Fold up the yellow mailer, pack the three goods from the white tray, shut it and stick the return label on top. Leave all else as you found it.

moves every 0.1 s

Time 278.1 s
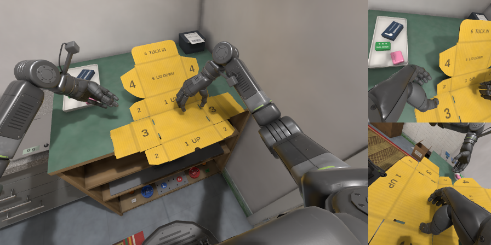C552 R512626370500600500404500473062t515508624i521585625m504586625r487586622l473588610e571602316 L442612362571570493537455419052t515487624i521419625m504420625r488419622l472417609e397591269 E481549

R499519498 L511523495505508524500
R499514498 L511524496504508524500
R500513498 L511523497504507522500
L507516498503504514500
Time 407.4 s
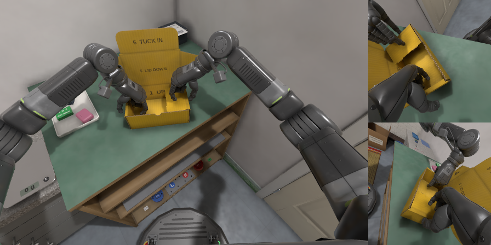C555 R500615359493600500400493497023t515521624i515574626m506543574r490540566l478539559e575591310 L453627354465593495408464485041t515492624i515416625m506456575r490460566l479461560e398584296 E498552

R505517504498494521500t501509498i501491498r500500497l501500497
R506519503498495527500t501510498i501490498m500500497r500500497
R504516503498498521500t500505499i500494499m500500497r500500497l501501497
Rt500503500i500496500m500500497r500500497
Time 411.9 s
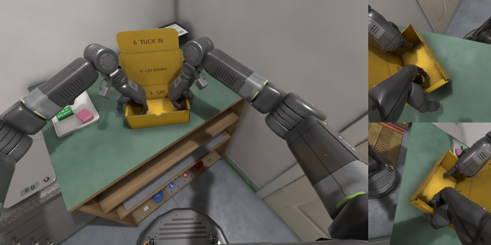C555 R503627360530595505406530486001t515534623i518555623m506545564r490544557l479542551e565585315 L453627354465593495408464485041t515492624i515416625m506456575r490460566l479461560e398585296 E498552

R501494500t500499500i501501500r500500501 Li498473495
R501487501499501504500r500501500 Li498473495
R500481502499501509500r500500499
R501483502498500514500 L498514498i498474495
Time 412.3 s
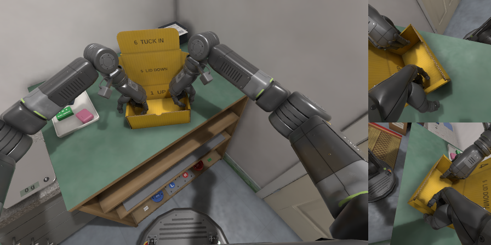C555 R503622360522597503404522486003t515532623i519557623m506545564r490544558l479542551e567584315 L453627354465593495408464485042t515492624i515415625m506456575r490460566l479461560e398584296 E498552

R502488501498500518500t500498501i496508502m500498511r500496508l500497508
R502494501497500518500t500503500i497503501m500499510r500496508 Li498475496
R502498501497500519500t501509498i499496499m500500505r500498503l500499504
R501501501497500516500t500498501i499502501m500501502r500500502l500500502 Li498475496
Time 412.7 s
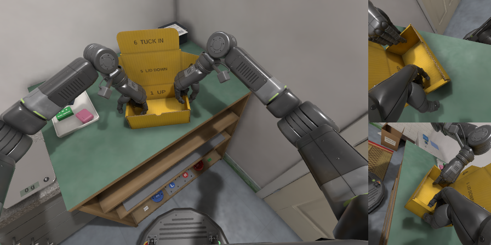C555 R503619360500600500401500486002t515534623i516559624m506544572r490540564l478539558e573589311 L453627354465593495408464485042t515492624i515415625m506456575r490460566l479461560e397584296 E498552

R500503501498500509500m500500502r500500502
Rt499494501m500500502r500500502
R498502501500500501500t500497500
Rt500499500
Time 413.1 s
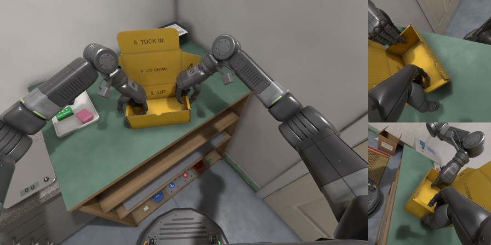C555 R503619360491600499401491486009t515529624i516563626m506544574r490541566l478539559e574591310 L453627354465594495408465485042t515492624i515415625m506456575r490460566l479461560e398584296 E498552

Rt500503500i500498500 Li499475495
Rt500505500i500495500
R499504501t500505500i500495500
Rt500502500i500494500
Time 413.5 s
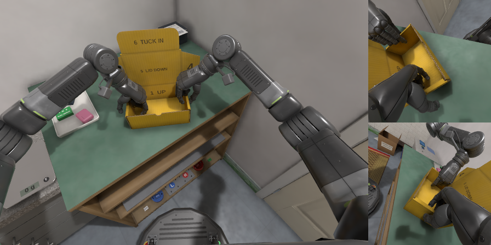C555 R503620360491600499401491486003t515533625i516559626m506544574r490541566l478539559e574591309 L453627354465593495408465485042t515492624i515415625m506456575r490460566l479461560e397584296 E498552

R499504500t500499500i501494500 Li499475496
Ri501494500
Rt500502499i501495499
R499503501t501514496i502488495m500500499r500500499l501501499 Li499476496
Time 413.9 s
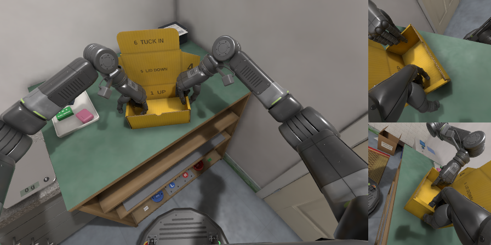C555 R503620360491600499401491486002t515532624i516554626m507544574r490541566l478539559e575591309 L453627354465594495408465485042t515492624i515415625m506456575r490460566l479461560e397585296 E498552

Rt503526490i505477488m500500497r500500497l501501498
Rt504534485i506470482m500500497l501501497
Rm500500497r500500497
Rm500500497r500500497l500500498
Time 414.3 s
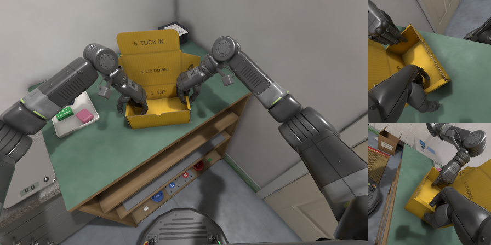C555 R503620360491600499401491486000t515535624i517553625m507544570r490541562l479540556e574592309 L453627354465594495408465485042t515492624i515415625m506456575r490460566l479461560e397584296 E498552

Rt503527489i505475487m500500497r500500497l500500498
R499503501t502521492i503481491m500500497r500500497l500500498
R499504501t502516494i503485493m500500497r500500497l500501498
R499507501t501514496i501488495m500500497l500501498
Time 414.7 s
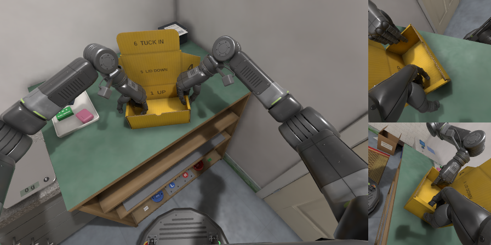C555 R503620361491600499401491486000t516535624i519554625m507544566r490541559l479540553e574592309 L453627354465593495408465485042t515492624i515415625m506456575r490460566l479461560e397585296 E498552

R499510500t500511497i499489496m500500497r500501498l500501498
R499512500t500509497i500490496l500501498
R499513501t501509498i502491497m500501498r499501498
R499513501t501508498i501492497r499501499 Li499477496
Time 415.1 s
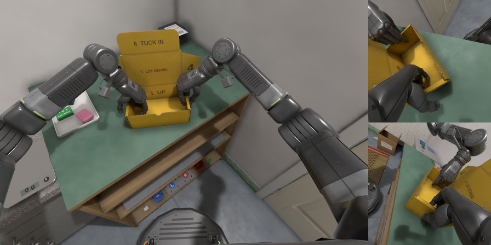C555 R503622361490600499401490486000t515534624i517553625m507545562r490542557l478542551e574592309 L453627354465593495408464485042t515492624i515415625m506456575r490460566l479461560e397585296 E498552

R499513500t501508498
R500514501i501494498r500501499
R500514501
R500514501i501494498m500499502r500501500
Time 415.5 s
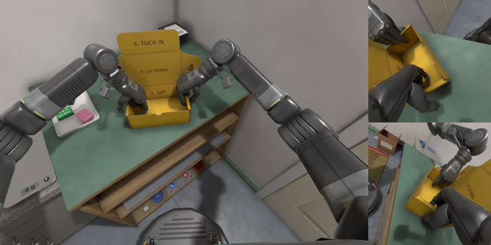C555 R503622361490600500402490486001t515533624i517553625m507546561r490542556l478542551e574593309 L453627354465593496408464485042t515492624i515415625m506456575r490460566l479461560e398585297 E498552

R500515500499500499500
Rt501508498m500499503 Li500478497
Rt500508498
Rl500500501
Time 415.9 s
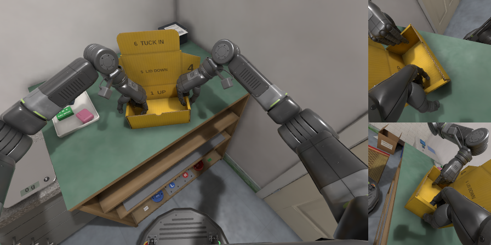C555 R503622361490600500401491486001t515533624i517553625m507546561r490543556l478542551e574593309 L453627354465594496408465485042t515492624i515415625m506456575r490460566l479461560e398585297 E498552

hold
hold
hold
Rt500504499i500497499m500500502
R500515500t500501500i500499500m500500501 Li500478497
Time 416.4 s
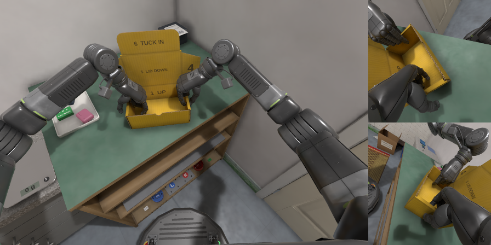C555 R503622361490600500401491486002t515533624i516553625m507546561r490543557l478542552e574593309 L453627354465594496408465485042t515492624i515415625m506456575r490460566l479461560e398585297 E498552

Rt500499500i500501500
Rt500499500i500502500m500500501
Rt500499500i500503500 Li500477496
Rt500498499i499504500m500500502
